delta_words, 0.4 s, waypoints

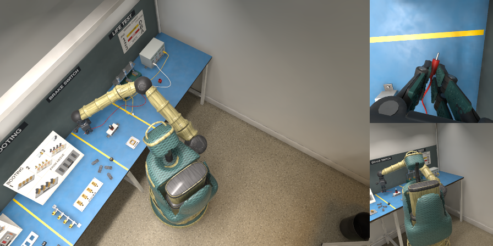R -733 1779 791, -4 100 1, -60 -4 80, 11. Base. Camera 1847, -1 90 43, 100 1 0

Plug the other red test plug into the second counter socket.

R right 101 up 41 away 94 tipaway 6 cw 10 tipleft 25 close 11 B500500500
